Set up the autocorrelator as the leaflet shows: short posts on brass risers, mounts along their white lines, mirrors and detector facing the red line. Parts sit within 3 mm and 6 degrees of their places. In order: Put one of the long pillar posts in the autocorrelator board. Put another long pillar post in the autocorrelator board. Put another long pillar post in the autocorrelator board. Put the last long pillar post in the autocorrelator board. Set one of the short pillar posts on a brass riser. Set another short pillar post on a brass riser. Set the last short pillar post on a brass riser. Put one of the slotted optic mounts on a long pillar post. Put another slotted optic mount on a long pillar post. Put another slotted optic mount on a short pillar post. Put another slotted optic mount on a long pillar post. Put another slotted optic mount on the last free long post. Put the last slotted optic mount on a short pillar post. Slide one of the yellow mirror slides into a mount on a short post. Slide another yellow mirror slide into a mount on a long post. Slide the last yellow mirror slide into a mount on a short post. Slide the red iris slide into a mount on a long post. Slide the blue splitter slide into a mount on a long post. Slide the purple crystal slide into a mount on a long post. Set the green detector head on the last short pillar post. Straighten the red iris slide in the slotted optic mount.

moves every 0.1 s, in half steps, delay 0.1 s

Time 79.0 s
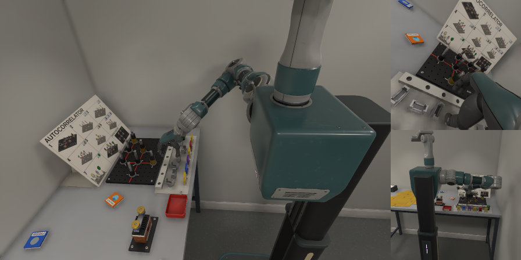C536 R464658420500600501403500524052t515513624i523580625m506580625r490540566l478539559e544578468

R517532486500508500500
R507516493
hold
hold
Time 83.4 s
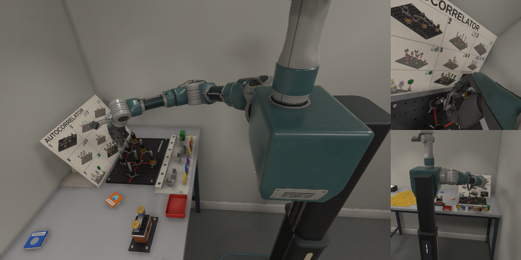C536 R402642428501600500432501573032t515522624i524572626m506568625r490543556l478541551e496592447

R494524503
hold
R504500498500500502500
hold
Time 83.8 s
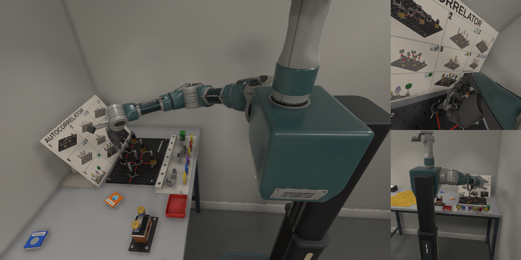C536 R400646429501600500435500576032t515522624i524572626m506568625r490543556l478541551e493594443

hold
R502498498500506502500
R502498498500512502500e491498493
R502498498502516504500
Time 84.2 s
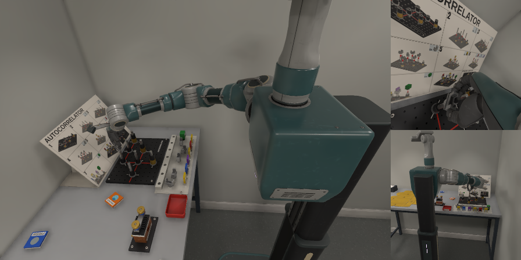C536 R400646429500600500436500577032t515522624i524572626m506568625r490543556l478541551e493594443

R504498496502514504500
R504500496
R504502498
R502504498500502500500
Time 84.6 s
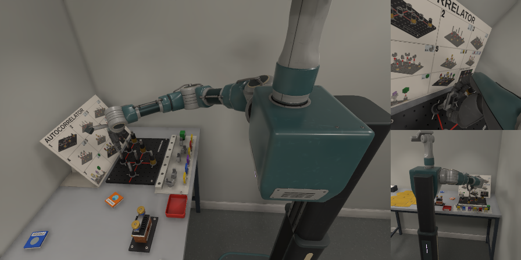C536 R400646429498600501443498582032t515522624i524572626m506568625r490543556l478541551e492594442

R502506498
R502506498
R502506498
R502506498
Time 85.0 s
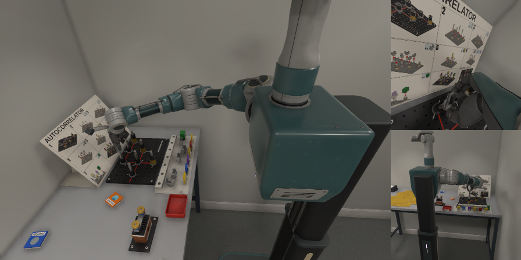C536 R400648429498600501444498583032t515522624i524572626m506568625r490543556l478541551e492595442

R502508498
R502508498
R502506498
R502502498
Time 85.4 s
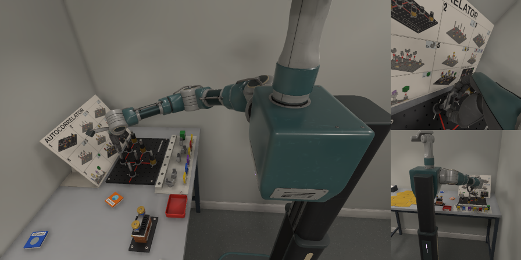C536 R400650429498600501444498583032t515522624i524572626m506568625r490543556l478541551e492596441

hold
hold
Rt501506499i499495499m501500500
Rt500499500i500499500m500499500
Ri500501500m500501500
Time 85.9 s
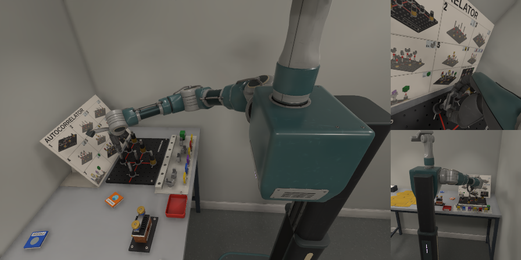C536 R400650429498600501444498583033t515522624i524572626m506568625r490543556l478541551e492596441

Rt500499500i500502500m500502500
Rt500498500i500502500m500503500
Rt500497500i500503500m500504500
Rt500495500i500505499m500507500r500499502l500500502
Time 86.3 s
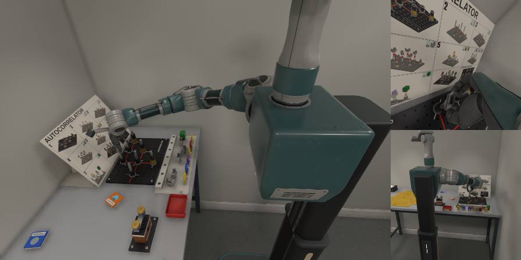C536 R400650429498600501444498583037t514520624i524574626m506569625r490543556l478541551e492596441

R504494498t501499500i500502499m500504500l500499503
R504474498500498500500t501495500i500505499m500507500r500498506
R505452493500494500500t501497500i500503500m500506501r500499504l501498505
R523436484500486500500t500497500l500500503
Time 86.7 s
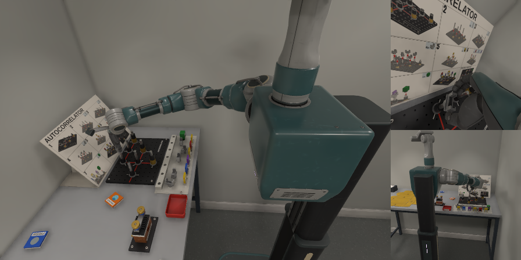C536 R400647429498600501443498582048t515515624i524579625m506577625r490541560l478540554e492595441

R546438472500480500500r500500502l500500503e530472537
R571450461500476498500r500500502l500500502
R586466452500474498500r500500502
R593486445500474498500r500500502
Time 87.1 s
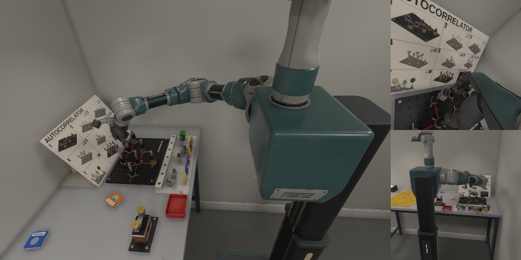C536 R410636423498600501432498573052t515513624i524581625m506580626r490541563l478540558e498590448

R593500445500476498500r500500502l501500501
R593510445500478498500
R593518445500478498500e545494526
R591526445500478498500l500499501
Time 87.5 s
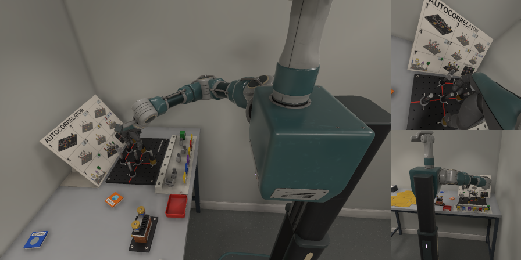C536 R427635413499600501421498562052t515513624i524581625m506580626r490541565l479540559e508590455

R589532447498478498500r500499501
R588540448498478498500
R584546450500480498500
R578554455500480498500
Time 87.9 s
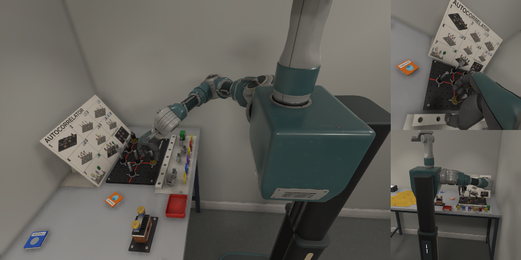C536 R448643401499600500412499547052t515513624i524580625m506580626r490540566l479539560e516591459

R571560459500478498500
R557564467500480498500
R542562476500484500500
R525556484500486500500e512510501
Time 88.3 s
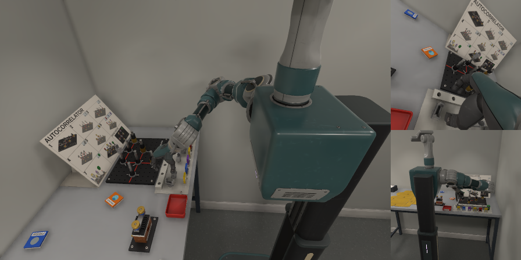C536 R460654395500600500406500535052t515513624i524580625m506580626r490540566l479539560e522595460

R513546491500490500500
R506526495
hold
hold
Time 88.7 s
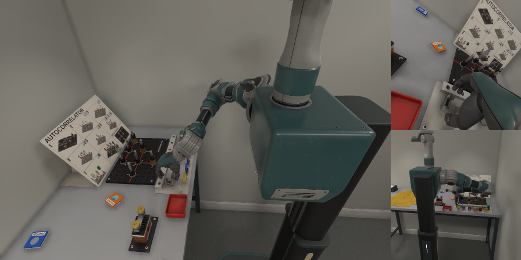C536 R464664393500600500404500528052t515513624i524580625m506580626r490540566l479539560e523598459

hold
R502510498502500500500
R502522498t500503500i500497500m500497500
R502526498t500505500i500495500m500495500
R502520498t500505500i500495500m500495500
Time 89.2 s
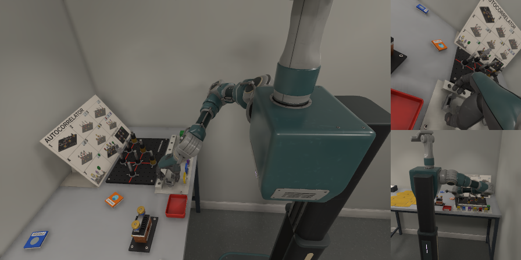C536 R464667393500600500404500528049t515515624i524579625m506579626r490540566l479539560e523599459

R502512496t500504500i500495500m500495500
Rt500504500i500495500m500495500
Rt500504500i500495500m500495500
Rt500504500i500495500m500494500
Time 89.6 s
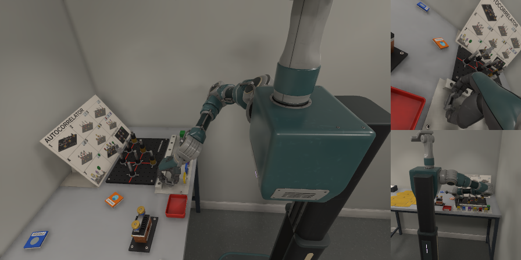C536 R464669392500600500404500528038t515519624i524573625m506573626r490540566l479539560e523600458

Rt500502500i499499500m500499499r500500499l500500499
Rt500507499i499498500m500498499r500501498l500501498
Rt501512498i499496499m500496498r500500497l501500497
Rr500500497l501501497
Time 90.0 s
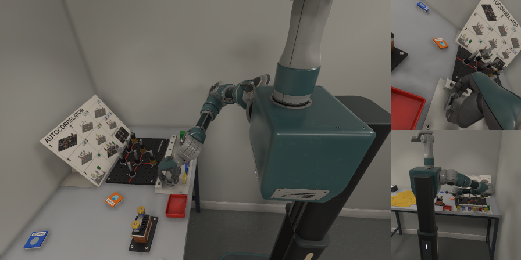C536 R464669392500600500404500528037t515519625i524572626m506572625r490540565l478539559e523600458

Rt501512497i499493498m500493498r500500497
R502496500t501512498r500500497l501500498
R498476500r500500497l500500498
R492452501500498500500t501508499i500496500m500495499r500500497l500500498
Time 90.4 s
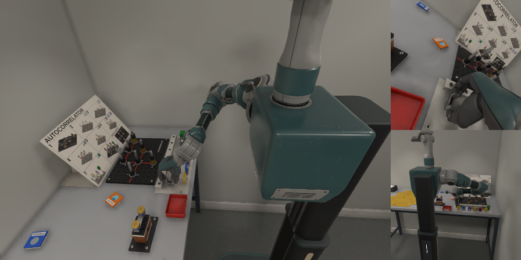C536 R464668393500600500404500528035t515521624i523571625m506571625r490540561l479540556e523600458

R472436505500494498500t501509499m500496499r500500497l500500498
R453432512500492500500r500501498l500501498
R432434520500490500500l500501498
R420440526500490500500e482462506
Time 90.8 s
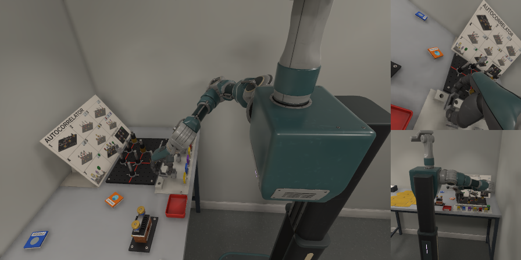C536 R457656395501600500403501524036t515520625i524571626m506571625r490541558l479540553e522595460

R410448528500490500500r499501499l500501499
R408456529500490500500
R406466529500490502500
R408472529500492502500t500510498i499495499r500501499
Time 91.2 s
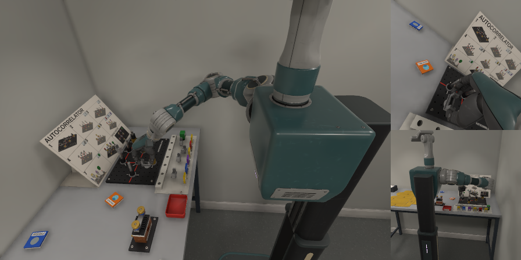C536 R440647400501600500402501518036t515520625i524571626m506571625r490542557l478541552e517589460

R416482526500492502500t500511498m500495499
R430492521500490502500t501512498i499494499m500494499r500501499
R451508515500492502500m500494498r500501499
R471518509500494500500t501512498l500500499
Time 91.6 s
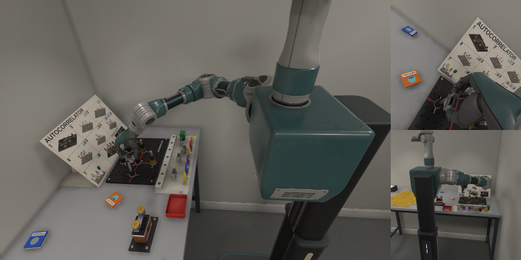C536 R420643407501600500401501510035t515521624i524571626m506571626r490543556l478542551e510589457

R488516503500496500500t501511498
Rt501509499i500496499m500496499
hold
Rl501500501
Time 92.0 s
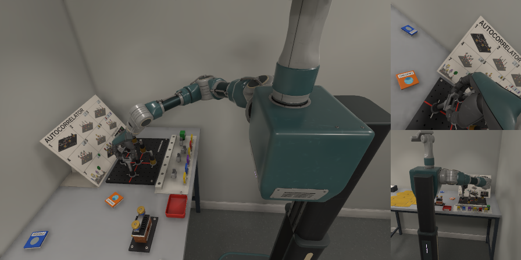C536 R417646408501600500400501508036t515520625i524571626m506571625r490543556l478542551e509590455

R502500498t501509498
R500500498498504500500
R500502496496506500500e498496500
R500504496
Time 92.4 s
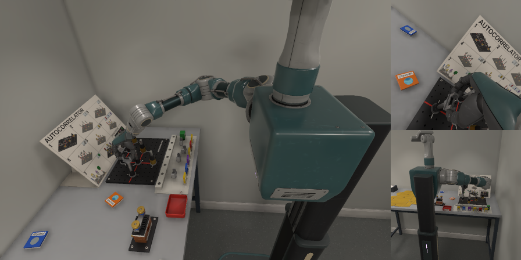C536 R417646408501600499400501510036t515520624i524571626m506571626r490543556l478542551e509590455

R502506498
R502508498
R502508498
R502508498
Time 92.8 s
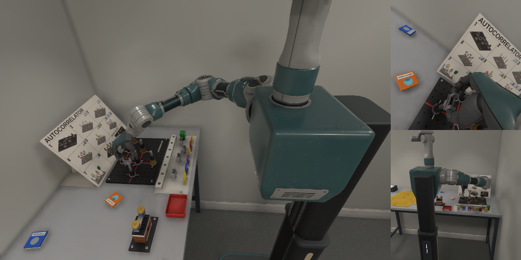C536 R417648407501600498401501510036t515520624i524571626m506571626r490543556l478542551e508590455

R502508498
R502508498
R502506498
hold
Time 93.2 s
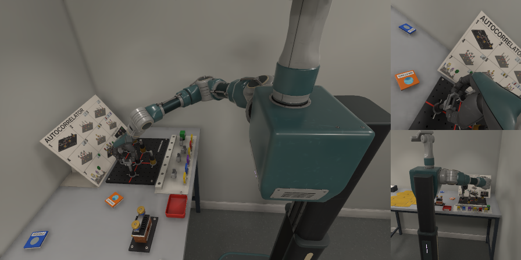C536 R417650407501600498401501510036t515520624i524571626m506571626r490543556l478542551e508591455

R502500498
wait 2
Rt501505500i500498500m500498500
R502500498500502500500t500500501i500500501m500499500
Rt500499500i500501500m500501500
Rt500499500i500502500m500502500
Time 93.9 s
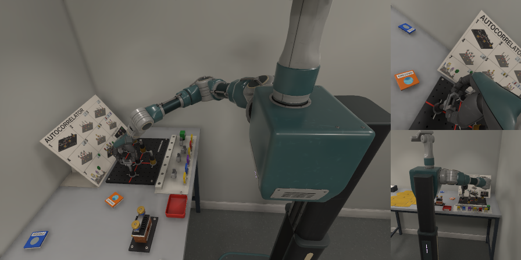C536 R417650407501600498401501511037t515519625i524572626m506571626r490543556l478542551e508591455

Rt500498499i500503499m500503499
R502494498t500501500i500499500m500499500
R502472498500494500500t500496500i500505500m500505500r500499501l500500501
R506444497500484500500t500494500i500507500m500508500r500497503l500499502
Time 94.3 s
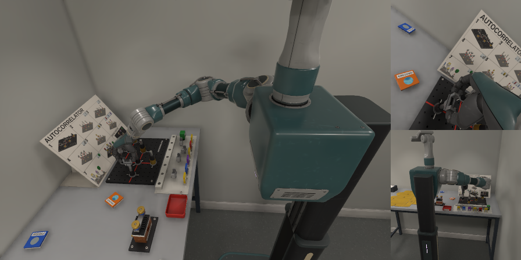C536 R417650407501600498401501511040t515518624i524574626m506573625r490543556l478542551e508591455

R520426496502466500500m500507500r500498506l500498505
R540424494502450500500t500498500l500499503
R562444494500438500500i499501500r500500503
R580472495500432500500r500500502l501500502
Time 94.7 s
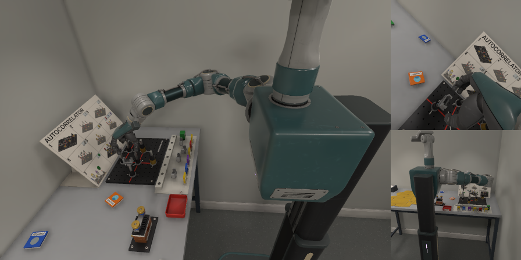C536 R422635407501600499401501483053t515513624i524580626m506580626r490541562l478540555e512585459

R594506493500428500500r500500502
R598526493500428500500r500500502l500500502
R600546493500430500500r500500502l500500502
R600558493500430500500r500500502
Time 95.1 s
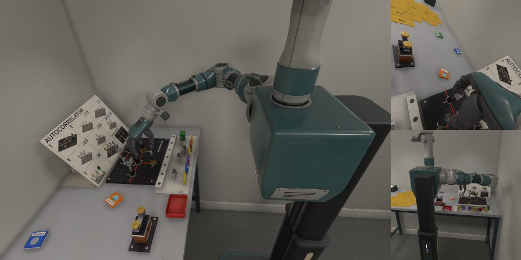C536 R441637406501600500422501438053t515513625i523581626m506580626r490541564l478540558e526580465

R596570493500430500500
R588574494500432500500
R574576493500438500500l500499501
R558570495500446500500e494514497
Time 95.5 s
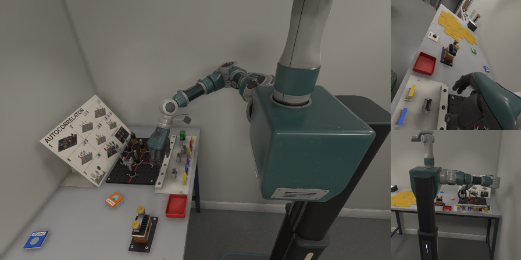C536 R460651405500600500460500408053t515513625i523581626m506580626r490541566l478540559e535580466

R538562496502454500500e481516494
R522548496502462500500l501500500
R512530497500476500500
hold
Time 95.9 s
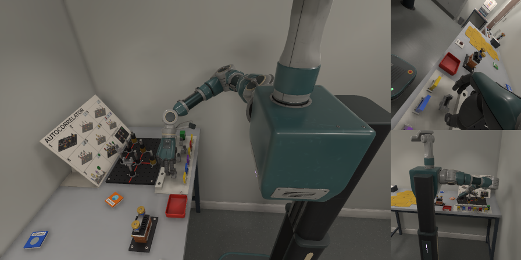C536 R466662405500600500488500401053t515513625i523581626m506580626r490541566l478539560e532584465

hold
hold
R500510498
R500524496500502500500t500503500i500497500m500497500
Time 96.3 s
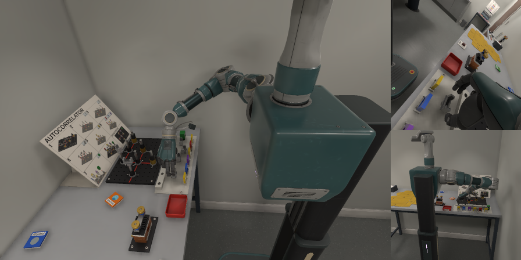C536 R467664405500600500492500400053t515513625i523581626m506580626r490541566l479539560e531584465

R500528496t500505500i500495500m500495500
R502520498t500505500i500495500m500495500
R502510498t500504500i500494500m500494500
Rt500504500i500494500m500494500
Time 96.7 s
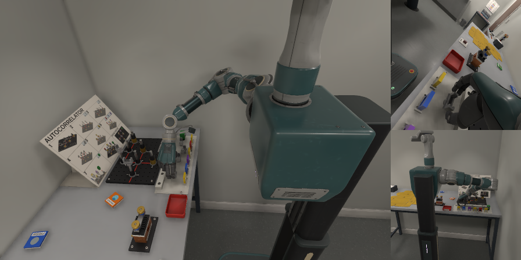C536 R467669405500600500491500400043t515518625i523576626m506575626r490541566l479539560e530587464

Rt500504500i500494500m500494500
Rt500501500i500494500m500494500
Rt500503499i500498499m500499499
Rt501508499i500497499m500498499r500500499l500500499
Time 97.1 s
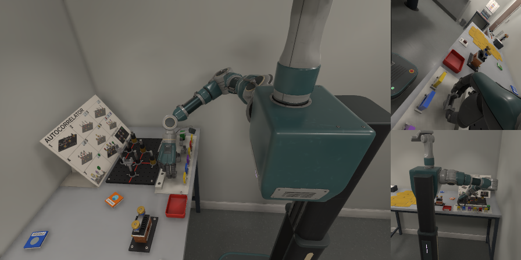C536 R467669405500600500491500400036t515518625i524570626m506569626r490541566l479539560e530587464

Rt501514497i499496498m500497498r500500497l500500497
Ri499494499l501500497
Rt501512498i499492499m500495499r500500497
R502494498i499490498r500500497l501501497
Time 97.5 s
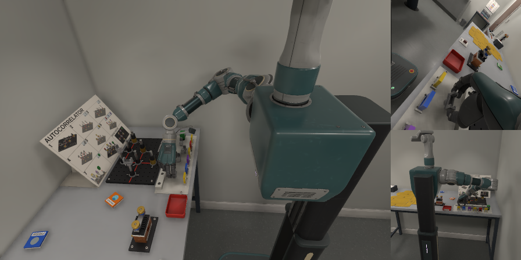C536 R467669405500600500491500400033t514522624i524572625m506568624r490540563l479539557e530587464

R500476500t502509499i499488498m500498500
R494452503r500500497l500500498
R483434512t503510498i498489498r500500497l500500498
R468426523
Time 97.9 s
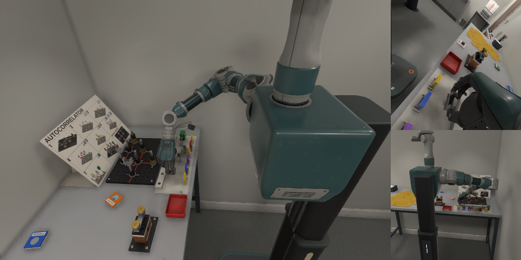C536 R465662406500600500491500400031t514522624i525571626m506565624r490540560l479540554e531585465

R451428537
R438434544t503511498m500501500r500501498l500501499
R430444551
R428454551
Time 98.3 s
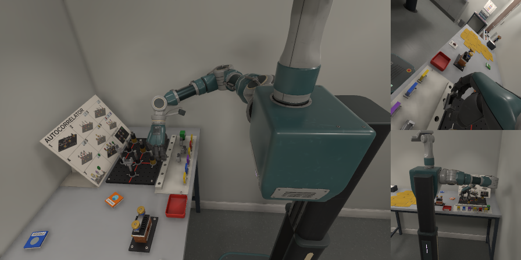C536 R454648414500600500491500400031t515522624i524571626m506565624r490541557l479540552e529583465

R434468548r499501499l500501499e448502485
R444484541502498500500
R461504530
R477518516
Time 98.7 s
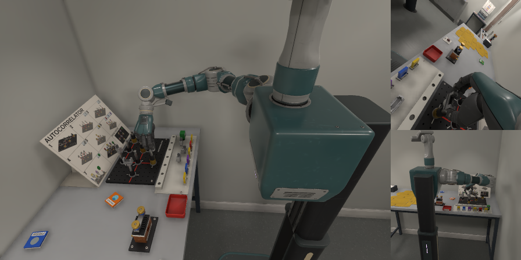C536 R441643424500600500492500400032t515522624i524571626m506566624r490542556l478542551e519583462

R493516507
hold
R502500498
hold
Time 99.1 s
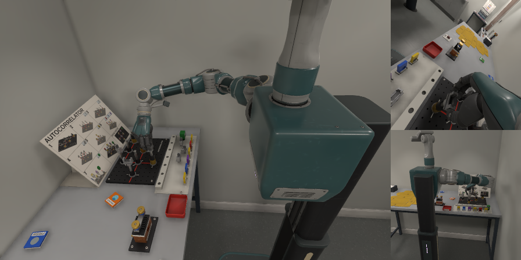C536 R439646426500600500492500400032t515522624i524571626m506566624r490542556l478542551e516585460

R502498498500502500500
R500498498498506500500
R498500498498510498500
R498500498496512498500
R498502496496512498500
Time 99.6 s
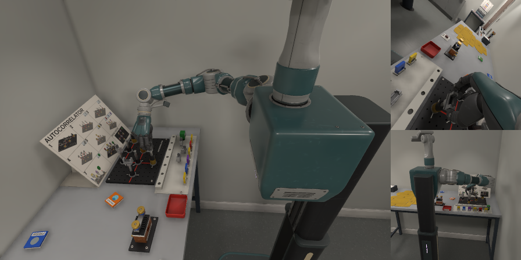C536 R438646426501600499488499401032t515522624i524571626m506566624r490542556l478542551e517585460

R500504498498508500500
R502506498
R504506498
R502508498t503511498i498489497m500501501r500501499
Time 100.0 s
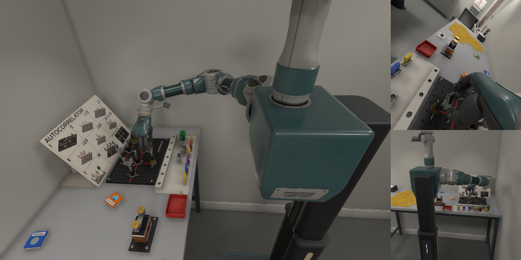C536 R438647426501600497483497402032t515522624i524571626m506566624r490542556l478542551e517586461

R502508498
R502508498
R502506498
R502506498
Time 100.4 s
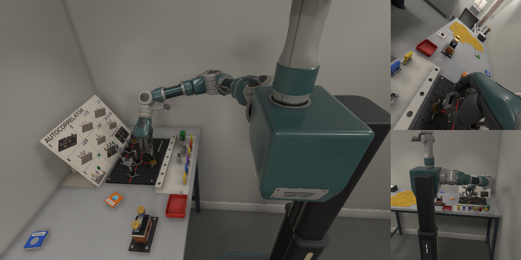C536 R438649426501600497483497402032t515522624i524571626m506566625r490543556l478542551e517586460

hold
hold
R502500498
hold
hold
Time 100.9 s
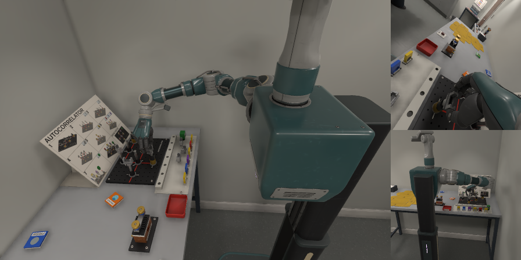C536 R438650426501600497483497402032t515522624i524571626m506566625r490543556l478542551e517587460

hold
Rt501506499i499495499
R504500498500502500500t500499500i500499500
Ri500501500m500501500
Rt500498500i500501500m500502500
Rt500498500i500502500m500503500
Rt500497500i500503500m500504500
